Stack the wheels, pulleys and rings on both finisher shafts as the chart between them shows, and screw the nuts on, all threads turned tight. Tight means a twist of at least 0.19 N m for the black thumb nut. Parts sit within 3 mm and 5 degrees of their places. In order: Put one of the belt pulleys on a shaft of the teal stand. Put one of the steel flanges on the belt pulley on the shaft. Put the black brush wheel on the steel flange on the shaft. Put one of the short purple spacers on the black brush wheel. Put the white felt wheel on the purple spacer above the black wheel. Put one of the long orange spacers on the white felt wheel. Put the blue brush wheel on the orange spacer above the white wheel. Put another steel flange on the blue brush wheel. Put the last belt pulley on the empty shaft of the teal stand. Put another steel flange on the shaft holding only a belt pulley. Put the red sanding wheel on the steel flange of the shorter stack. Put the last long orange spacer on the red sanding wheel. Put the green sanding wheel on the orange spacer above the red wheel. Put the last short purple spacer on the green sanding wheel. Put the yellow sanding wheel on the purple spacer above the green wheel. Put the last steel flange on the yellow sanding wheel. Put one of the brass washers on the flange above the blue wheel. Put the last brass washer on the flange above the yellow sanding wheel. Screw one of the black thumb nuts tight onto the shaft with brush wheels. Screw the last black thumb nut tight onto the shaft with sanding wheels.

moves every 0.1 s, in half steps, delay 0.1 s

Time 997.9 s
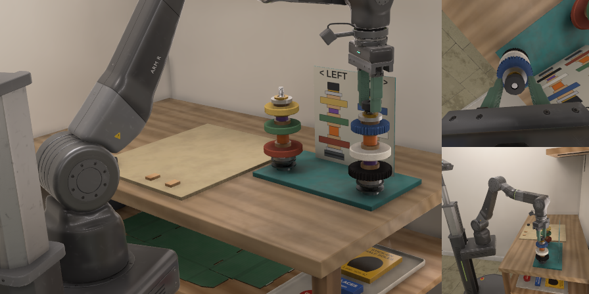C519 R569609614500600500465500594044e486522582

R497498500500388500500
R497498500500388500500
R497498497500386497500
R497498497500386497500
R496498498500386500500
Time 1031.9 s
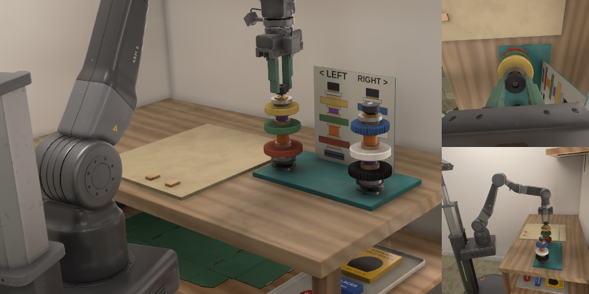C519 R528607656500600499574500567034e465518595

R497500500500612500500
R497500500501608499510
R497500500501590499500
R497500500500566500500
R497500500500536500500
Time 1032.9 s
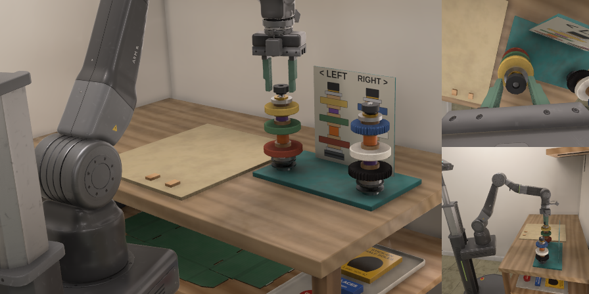C519 R527608656500600500592500462044e465518595

R499498499500450500500
R499498499500422500500
R497498497500400500500
R497500497500388500500
R497500500501386499500
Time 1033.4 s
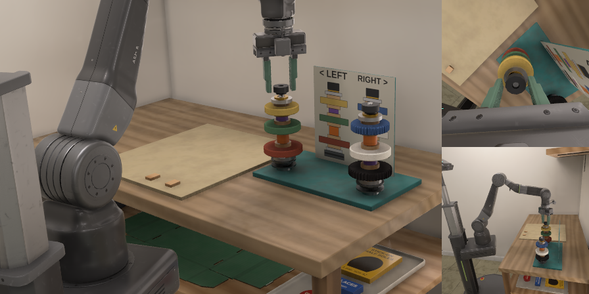C519 R527608656500600500597500524044e465518595

R497498500501386499500
R499498499500386500500
R499498499500388500500
R499498499500388500500
R497498497500386500500
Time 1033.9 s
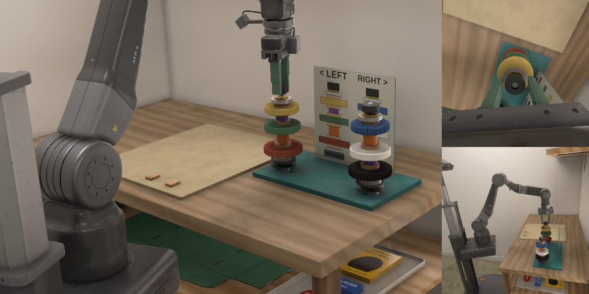C519 R527608656500600500528500596044e465518595

R499498499499386499500
R499498499499388499500
R499500499500388500500
R499500499500386500500
R499498499500386500500
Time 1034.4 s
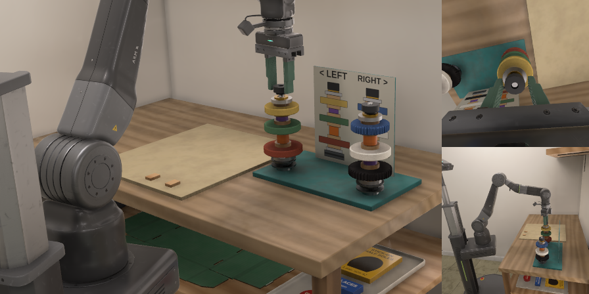C519 R527608656500600500431500572044e465518595

R497498500500386500500
R499498499500388500500
R499498499500388500500
R497498497500386500500
R497498497501386499500
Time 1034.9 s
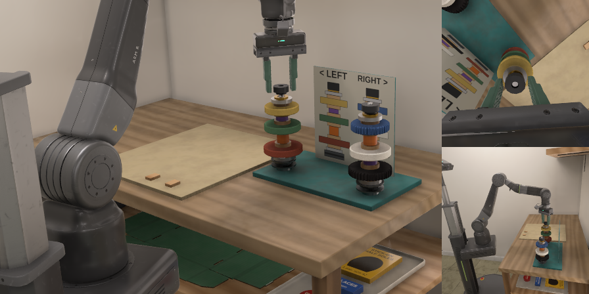C519 R527608656500600500403500477044e465518595

R499498499501386499500
R499498499500388500500
R497500500499388499500
R497500500500386500500
R499498499500386500500
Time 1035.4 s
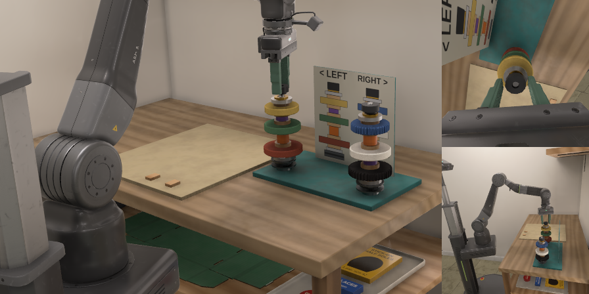C519 R527608656500600500471500404044e465518595

R499498499501386499500
R499498499501390499480
R497498497500410500500
R499498499500440500500
R499498499500488500500
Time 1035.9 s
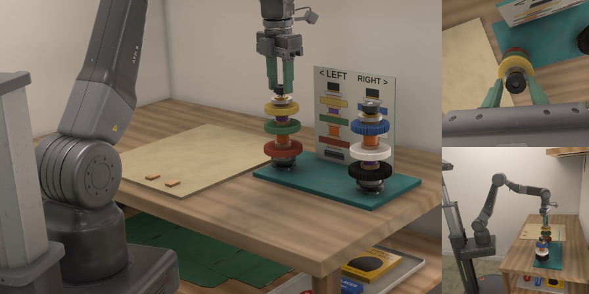C519 R527608656500600500559500420042e465518595

R497498500500536500500
R497498500500576500500
R497498500500602500500
R497498500500612500500
R497498500500612500500
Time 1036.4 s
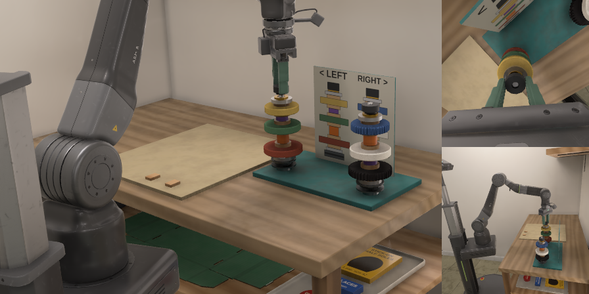C519 R527608656500600500510500400035e465518595

R497498500500612500500
R497498500500614500500
R497498500500614500500
R497498500500614500500
R497498500500614500500
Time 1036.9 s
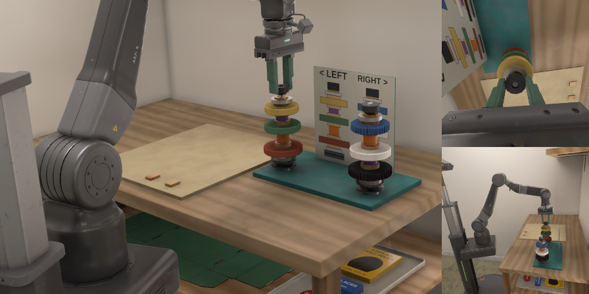C519 R527608656500600500419500441035e465518595

R496498498500612500500
R496498498500612500500
R496498498501614501500
R496498498501614501500
R496498498500614500500
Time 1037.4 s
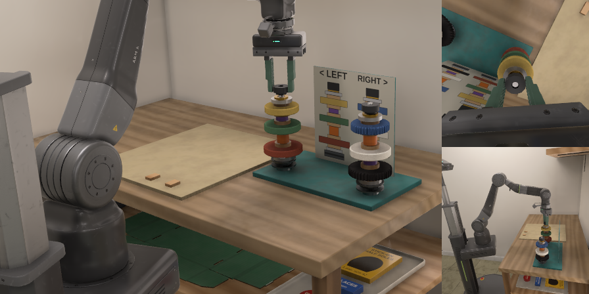C519 R528608656500600500409500540035e465518595

R496498498500614500500
R496498498501614501500
R496498498501612501500
R496498498500612500500
R496498498500614500500
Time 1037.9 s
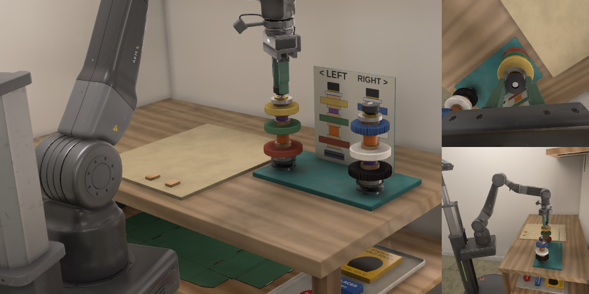C519 R528608656500600500488500599035e465518595

R494498500501614501500
R494498500500614500500
R496498501500614500500
R496498501501614499500
R496498501501612499500
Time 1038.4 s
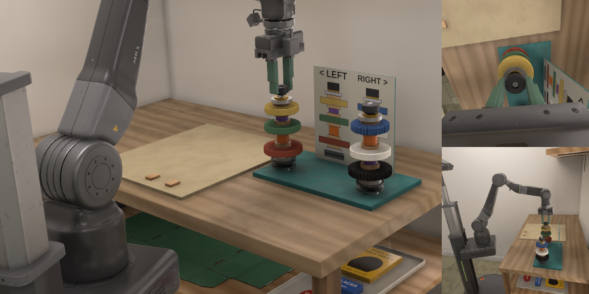C519 R528608656500600499580501560035e465518596

R496498501501612499500
R497498500501610499510
R497498500501590499500
R497498500501566499500
R497498500501536499500
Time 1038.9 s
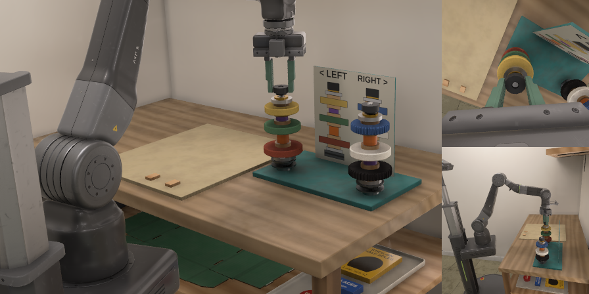C519 R527608656500600500596500472036e465518595

hold
R499498499500502500500
hold
hold
hold
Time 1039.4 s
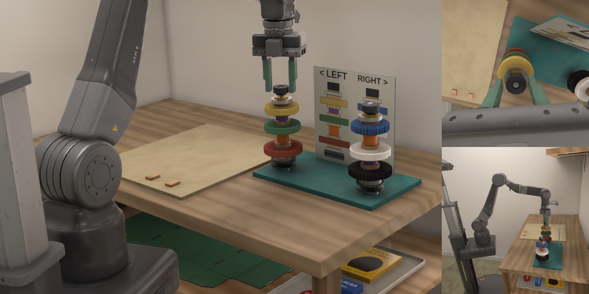C519 R527608656500600500592500462045e465518595

hold
R497498497500476500500
R497498497500450500500
R497500500500422500500
R497500500500400500500
R499498499500388500500
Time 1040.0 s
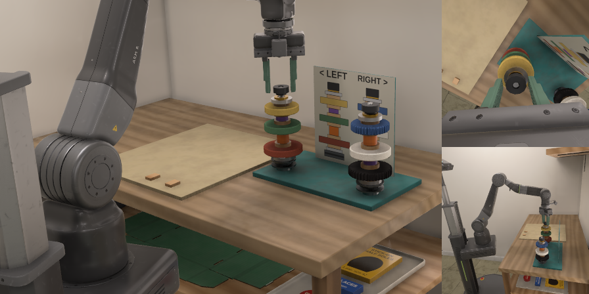C519 R527608656500600500600500504045e465518595

R499498499501386499500
R499498499501386499500
R499498499500388500500
R499498499500388500500
R499500499500386500500
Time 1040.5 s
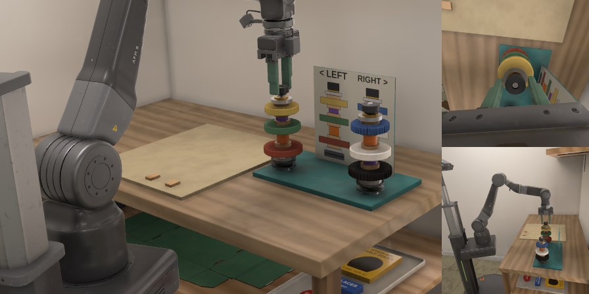C519 R527608656500600500547500588045e465518595

R497498497500386500500
R497498497499388499500
R499498499499388499500
R497498500500386500500
R497498500500386500500
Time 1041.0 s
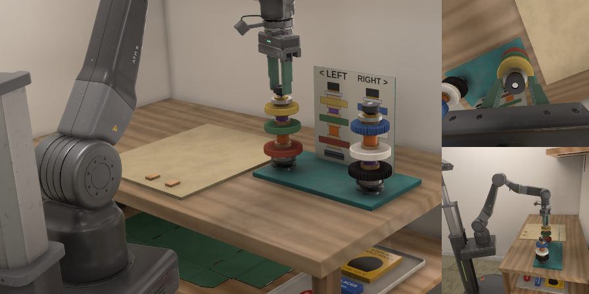C519 R527608656500600500447500585045e465518595

R499498499500386500500
R499498499500386500500
R499500499500388500500
R499500499500388500500
R499498499500386500500
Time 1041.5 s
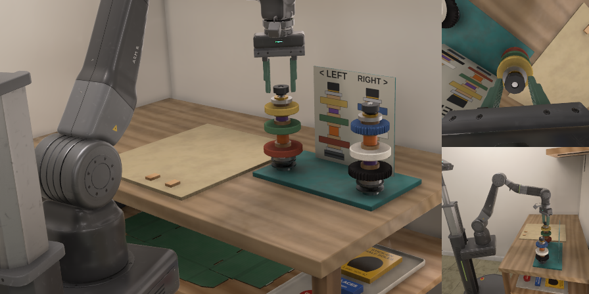C519 R527608656500600500400500497045e465518595

R499498499501386499500
R497498497501388499500
R497498497500388500500
R499498499500386500500
R497498500500386500500
